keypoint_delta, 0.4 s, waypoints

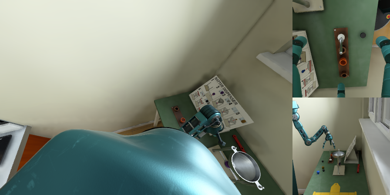R 359 651 153, 0 100 1, -95 0 32, 148, tips 0 -84 153, 73 42 152, -73 42 153. Base. Camera 875, 0 85 53, 100 0 0

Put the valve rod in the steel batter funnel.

R501518500474501508526501491t500515500i485491500m515491500 B500500500
